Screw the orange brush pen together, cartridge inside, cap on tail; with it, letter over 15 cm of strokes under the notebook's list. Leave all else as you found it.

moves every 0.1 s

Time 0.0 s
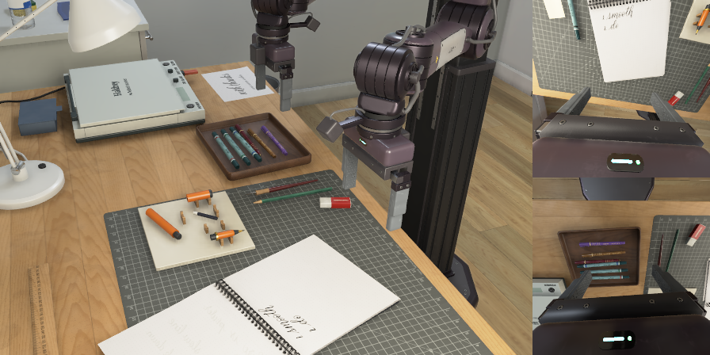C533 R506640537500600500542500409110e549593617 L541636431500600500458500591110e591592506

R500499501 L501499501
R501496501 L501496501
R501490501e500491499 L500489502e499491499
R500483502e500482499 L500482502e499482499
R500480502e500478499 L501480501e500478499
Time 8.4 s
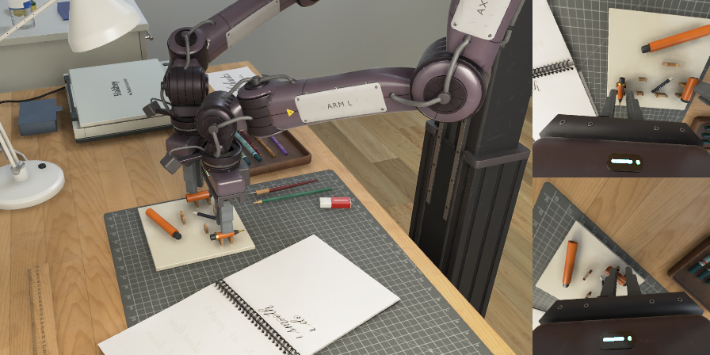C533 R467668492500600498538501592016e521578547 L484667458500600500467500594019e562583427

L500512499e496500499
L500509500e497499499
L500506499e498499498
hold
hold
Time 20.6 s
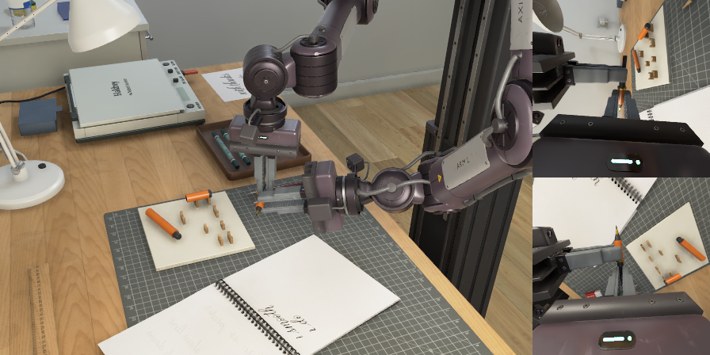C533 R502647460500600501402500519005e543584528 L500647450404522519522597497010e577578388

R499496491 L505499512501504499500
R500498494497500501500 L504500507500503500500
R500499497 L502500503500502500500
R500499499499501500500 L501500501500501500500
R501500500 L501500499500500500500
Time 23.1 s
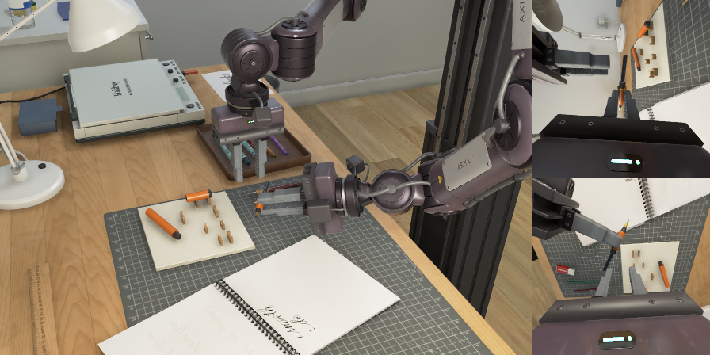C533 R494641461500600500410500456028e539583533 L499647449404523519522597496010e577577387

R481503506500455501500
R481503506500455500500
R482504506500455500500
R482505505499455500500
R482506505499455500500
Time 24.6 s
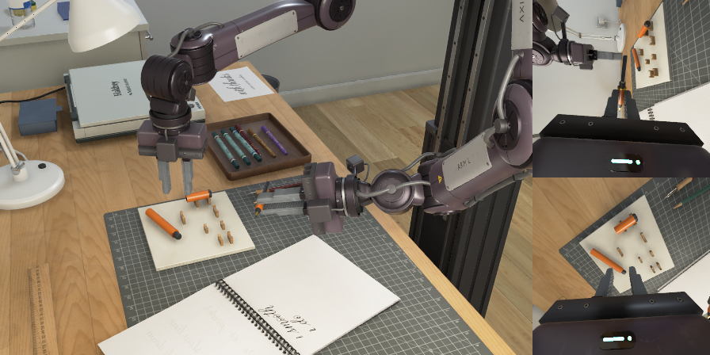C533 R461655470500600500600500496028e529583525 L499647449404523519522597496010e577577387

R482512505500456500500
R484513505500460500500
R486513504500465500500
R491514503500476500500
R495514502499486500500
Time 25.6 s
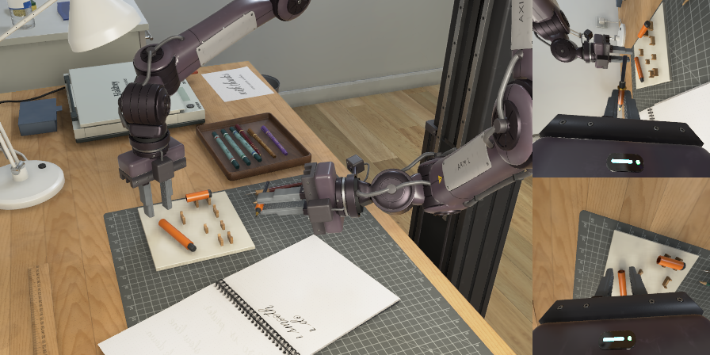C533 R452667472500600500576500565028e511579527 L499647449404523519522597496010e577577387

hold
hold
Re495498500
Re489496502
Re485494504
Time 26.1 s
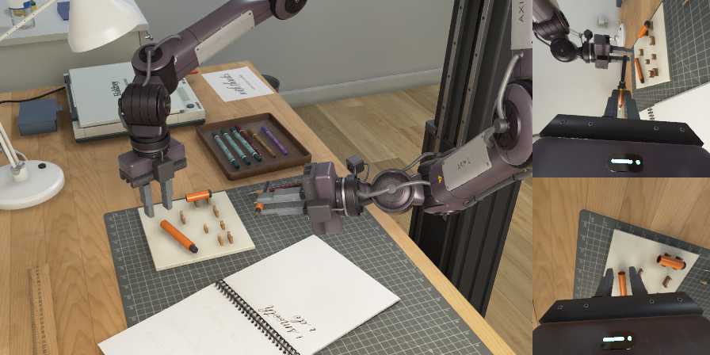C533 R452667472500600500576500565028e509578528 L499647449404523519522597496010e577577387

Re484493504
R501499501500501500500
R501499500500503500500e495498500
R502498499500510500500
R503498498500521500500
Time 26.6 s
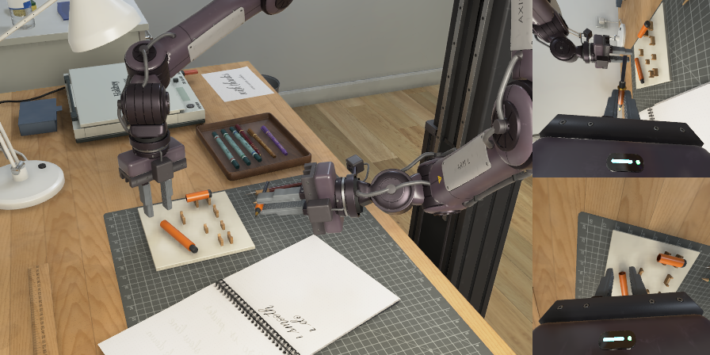C533 R452667472500600500581500559028e505577529 L499647449404523519522597496010e577578387

R505498496500531500500
R505497495500539500500
R506497495500544500500
R506497495500545500500
R506497495500546500500
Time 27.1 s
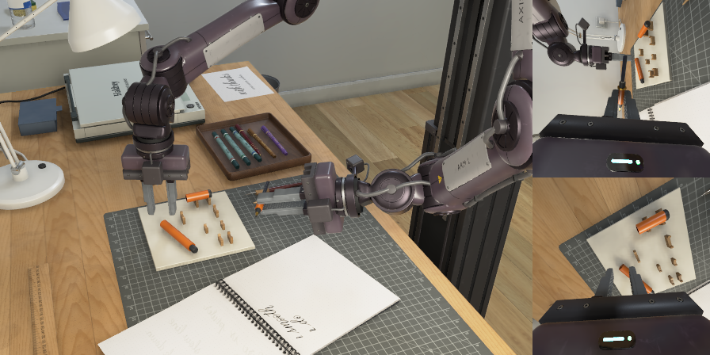C533 R454665469500600500599500488028e515581525 L499647449404523519522597496010e577578387

R506497495500546500500
R506497494500546501500
R506497494500546501500
R506497495500546500500
R505497495500546500500
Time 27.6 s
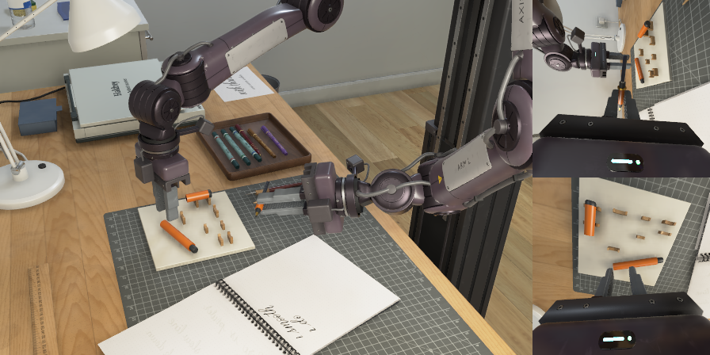C533 R457664466500600500552500415028e525583520 L499647449404523519522597496010e577578387

R505497494500546500500
R506497495500545500500
R506496495500545500500
R506497495500546500500
R505498496501544500500
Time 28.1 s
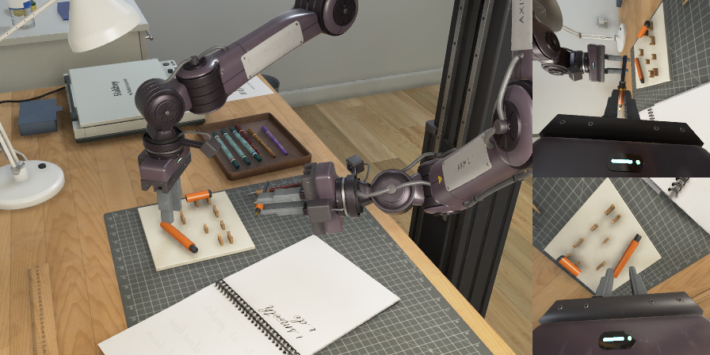C533 R460663463500600499466499406028e531583513 L499647449404523519522597496010e577578387

R505499496501539500500
R504502496500531501500
R503508498500520501500e500498494
R502510500500510500500e497499498
R500508501500504500500e496500499
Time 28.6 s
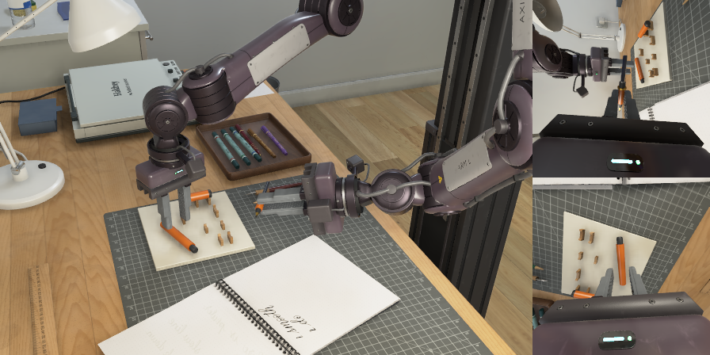C533 R462665461500600500424500435028e532582509 L499647449404523519522597496010e577577387

R500505501
hold
hold
hold
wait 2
R502497500
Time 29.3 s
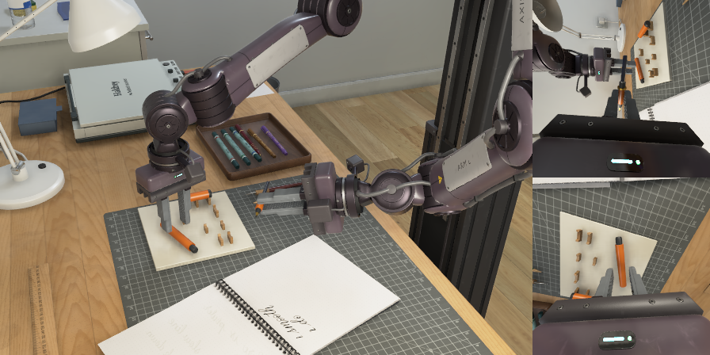C533 R462667461500600500424500435028e531582509 L499647449404523519522597496010e577578387

R503496498
R504497497
R505499497
R503501498
R501503500
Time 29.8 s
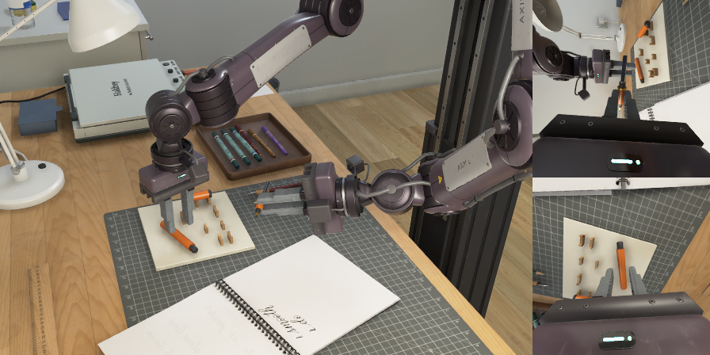C533 R463666459500600500424500435028e532582509 L499647449404523519522597496010e577578387

hold
hold
hold
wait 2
R501500501500498500500
R501500501500494500500
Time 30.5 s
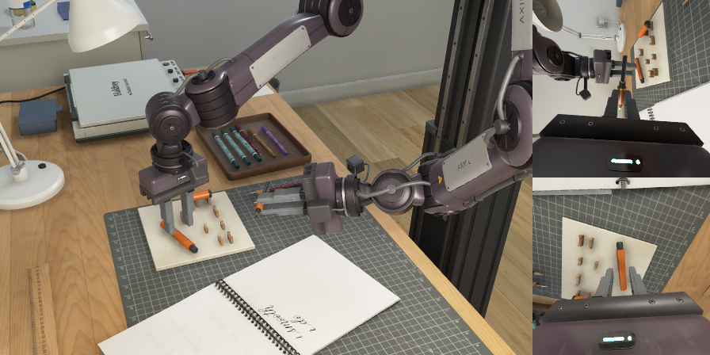C533 R463667459500600500425500434028e532582509 L499647449404523519522597496010e577578387

R500499501500485500500
R500497502500474500500
R499497502500465500500
R499497502500458500500
R499497503499455500500
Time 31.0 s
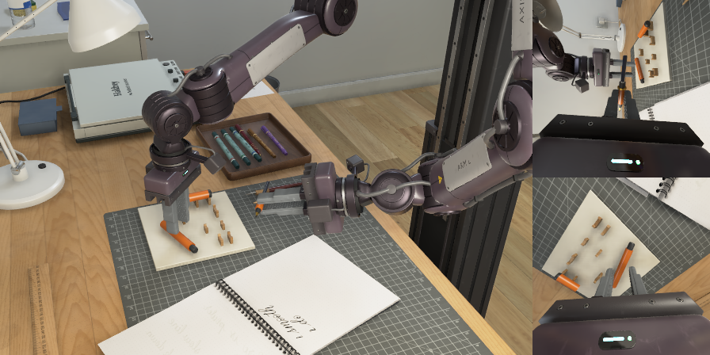C533 R463666460500600500470500405028e529583514 L499647449404523519522597496010e577578387

R499497503499454500500
R499497502500454500500
R499497502500454500500
R499497502500454500500
R499497502500454500500
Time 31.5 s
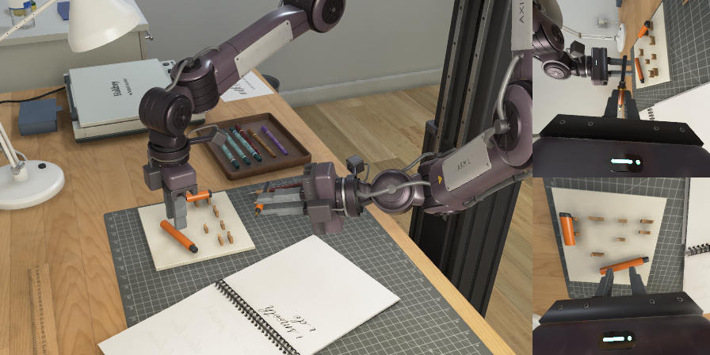C533 R462665461500600500556500417028e525583520 L499647449404523519522597496010e577578387

R499497502500454500500
R499496502500454500500
R500496502500455499500e480495506
R499497502500455499500e478494505
R499497502500454500500
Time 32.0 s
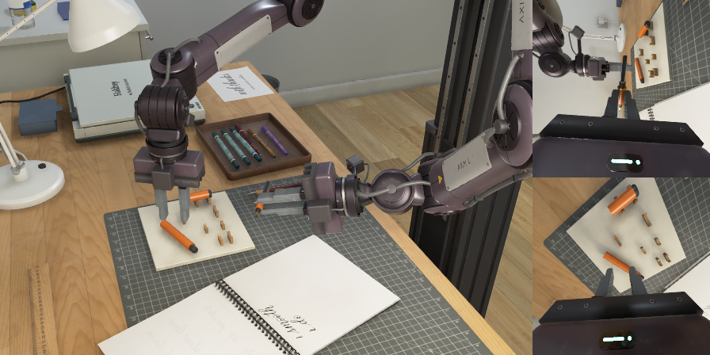C533 R461663462500600500600500492028e515581524 L499647449404523519522597496010e577578387

R499497502500455500500
R500498503500459500500
R500500502500464500500
R500505501500474499500
R500510501500485499500
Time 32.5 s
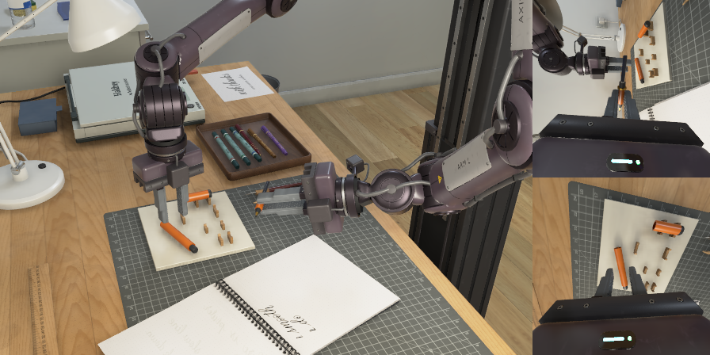C533 R460664462500600500580500560028e505577526 L499647449404523519522597496010e577578387

R501509501500494500500
R501506500
R501503500499500500500
hold
hold
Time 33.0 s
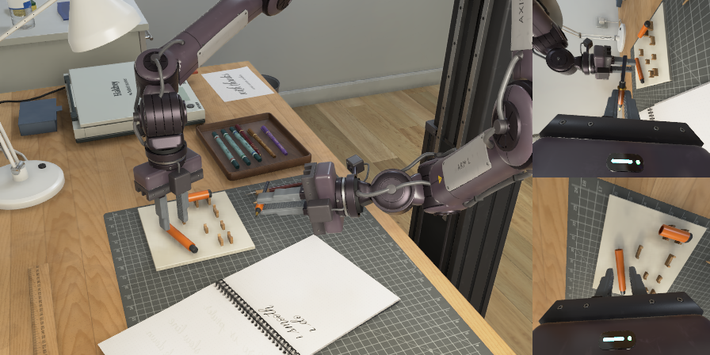C533 R460667462500600500576500565028e504576526 L499647449404523519522597496010e577578387

hold
hold
R500504500
R500509500
R500513500
R500514500
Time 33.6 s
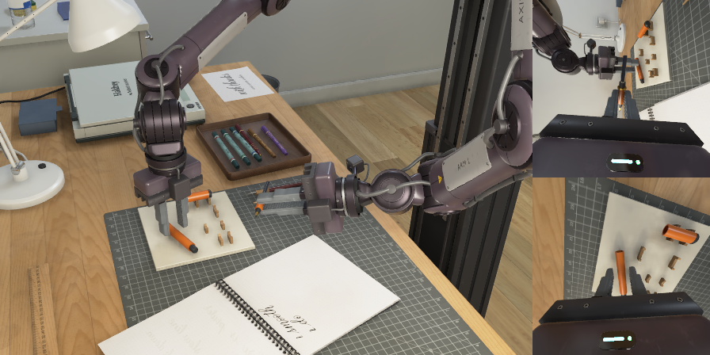C533 R460671462500600500576500565028e503576525 L499647449404523519522597496010e577578387

R500511500500501501500
R501506501
R501502501
R501501501
hold
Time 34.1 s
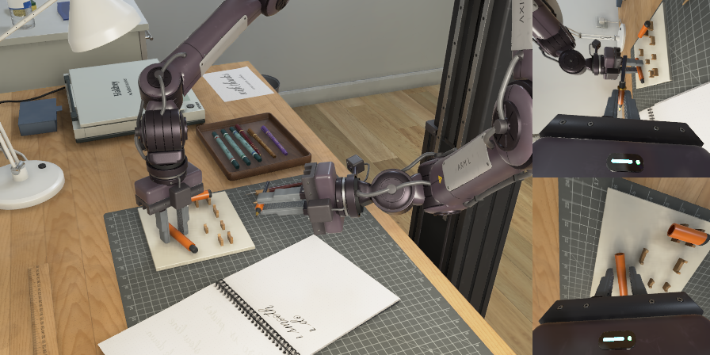C533 R460674462500600500577500564028e502576524 L499647449404523519522597496010e577578387

hold
R501501501500500500472
hold
hold
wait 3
R500499500
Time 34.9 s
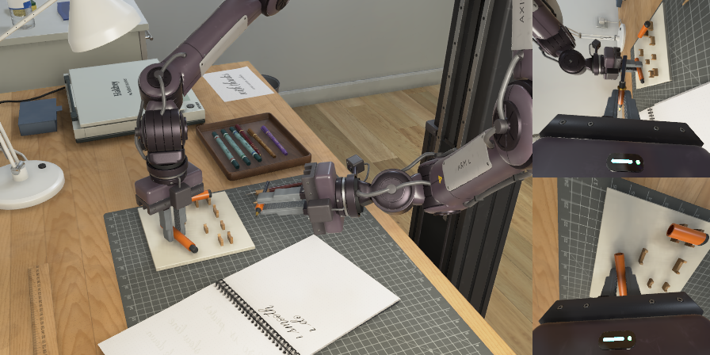C533 R460674462500600500577500564014e502576524 L499647449404523519522597496010e577578387

R500496500
R501490501500499500500
R503483502500497500500
R507481503500491500500
R514484506500483500500
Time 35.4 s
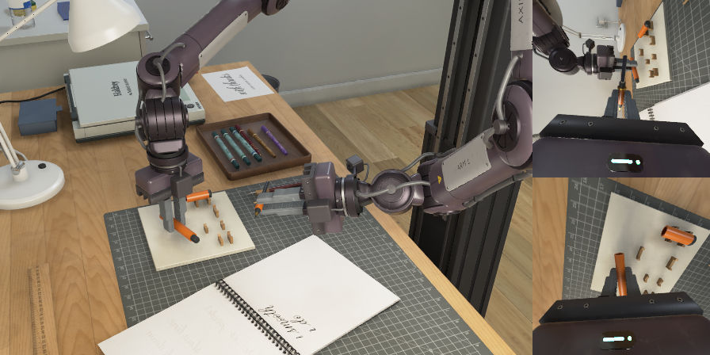C533 R461668463500600500572500569014e503576527 L499647449404523519522597496010e577578387

R522486509500472500500
R528487511500462500500
R531487513501456500500
R534487514501454499500
R534486514500454499500e496493521
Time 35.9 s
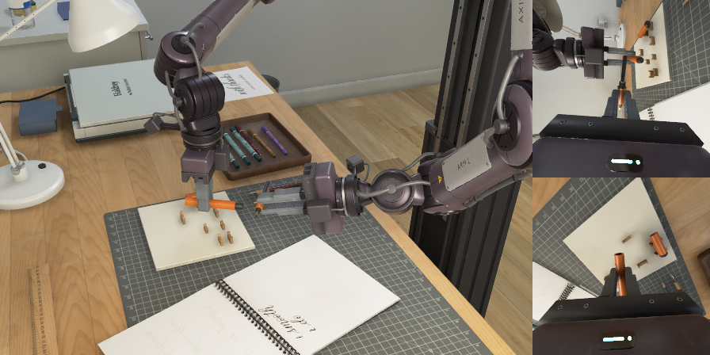C533 R477660468499600500508500600014e502574539 L499647449404523519522597496010e577578387

R534486513500454499500e496492520
R534486513500454500500e494491518
R534486513500453500500e493490516
R533487513500454500500
R533487513501455500500
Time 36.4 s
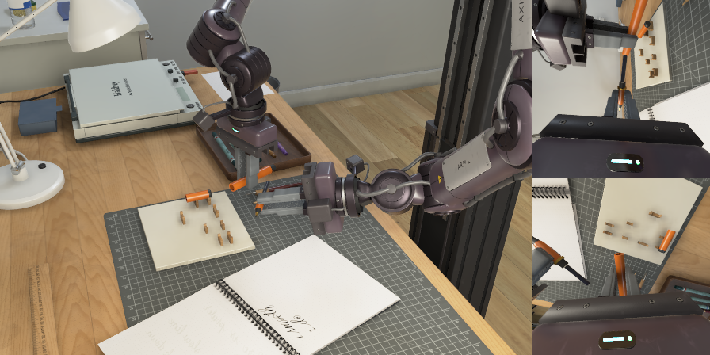C533 R495653475499600500426500568014e499568550 L499647449404523519522597496010e577578387

R529488511501460499500
R523491506500468499500
R515494497500478500500
R505496485500489500500
R499498477500496500500
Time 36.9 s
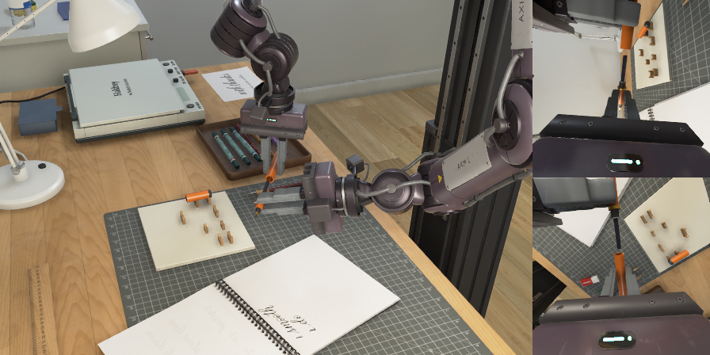C533 R505648476500600500402500521014e496567549 L499647449404523519522597496010e577578387

R496500474
R497500479
R498499488
R499499495
hold
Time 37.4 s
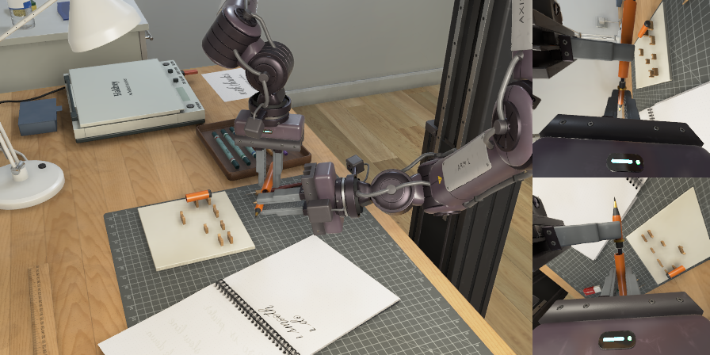C533 R504648466500600500402500520014e495569540 L499647449404523519522597496010e577578387

hold
hold
hold
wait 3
R500500499
R499500498
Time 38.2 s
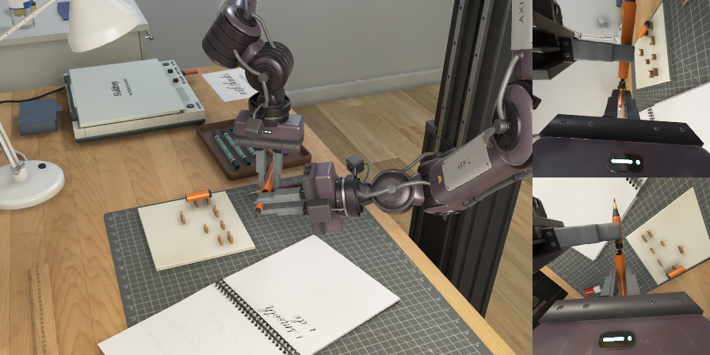C533 R503649466500600500402500520014e495569540 L499647449404523519522597496010e577578387

R499500496
R500500495
R500499495
R500499496
R500500497
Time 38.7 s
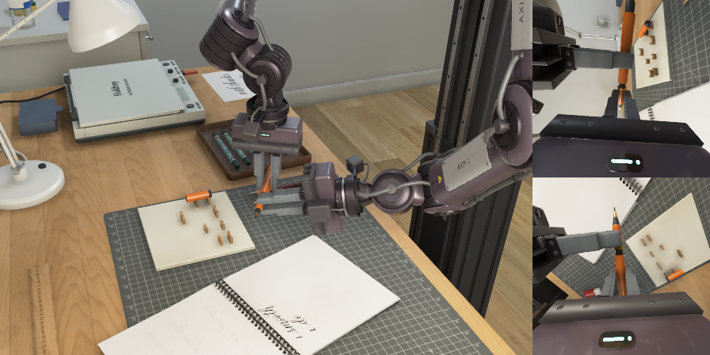C533 R503649464500600500402500520014e495570537 L499647449404523519522597495010e577578387

R500500496500500500500
R500499496 L502499504
L502499506
hold
hold
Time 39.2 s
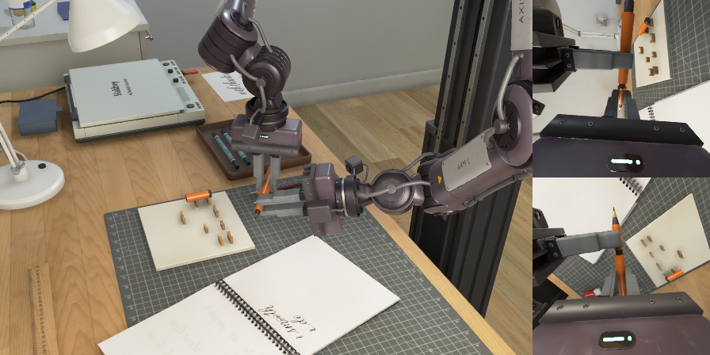C533 R502649463500600501402500520014e495570536 L499647448404523517522597495010e577578387

hold
R500499500 L502499505
R500499503499500500500 L502499504
hold
R501499501 L501500501
R502498500
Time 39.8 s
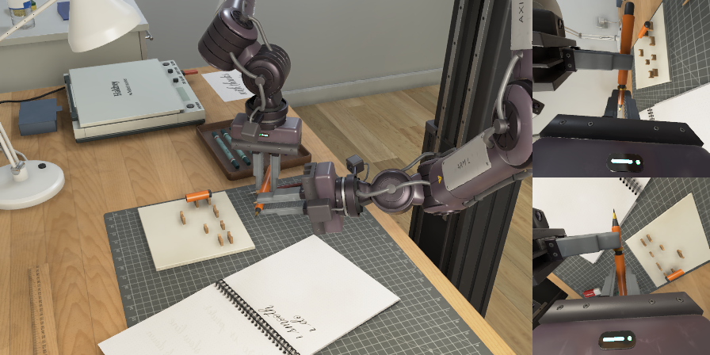C533 R502649464500600500402500520014e494570537 L499647449404523519522597496010e577578387

R503498500
R503499500e495496499
R502501500e493495499
R500501501e495497500
R499500501
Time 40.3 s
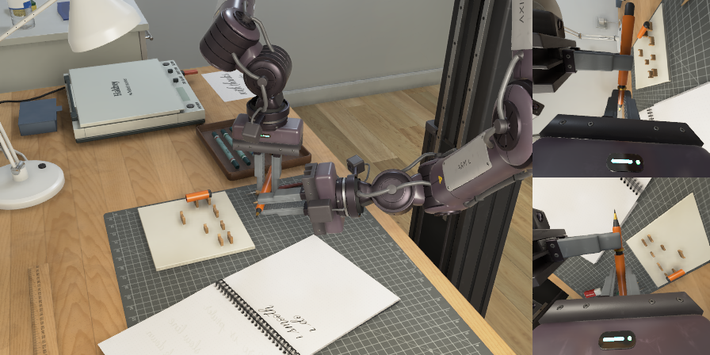C533 R503649464500600500402500520014e493568537 L500647449404523519522597496010e577578387

R499499499 L500499500
R500499496
R501499496 L501499500
R501498498 L502499501
L501499503
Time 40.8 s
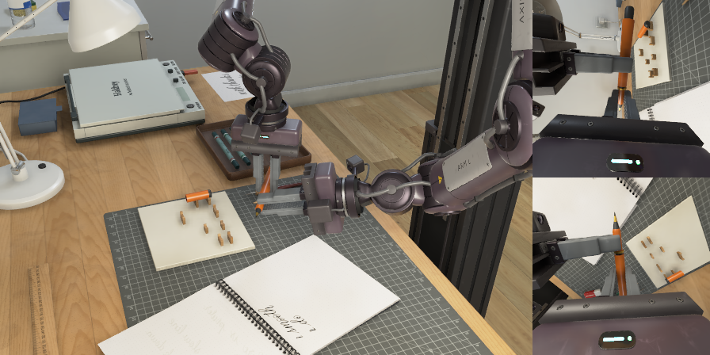C533 R502649462500600501402500520014e492568535 L499647449404523519522597496010e577578387

hold
hold
hold
L501500502500500504500
L501499503501500509500
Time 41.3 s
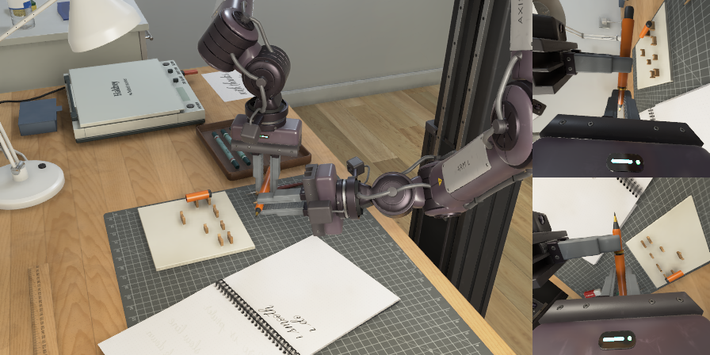C533 R502649462500600501402500520014e492568535 L499647449403518519518598497010e577578388

L501499503502500512500e507508525
L500499503502500513500
L500499502502500511500e507507531
R501499499 L501499501501500508500
R501500500 L501500500
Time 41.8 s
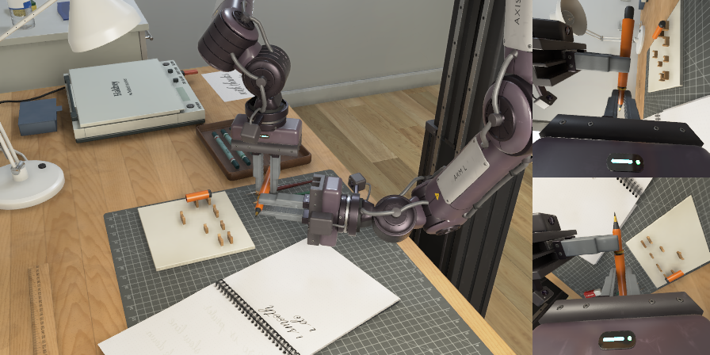C533 R502649463500600500402500520014e492568535 L499647449402499519499600500010e581582403

R501500501 L500500499499499501500e504501506
R501500501 Le504500503
hold
hold
hold
R501500501501500500513
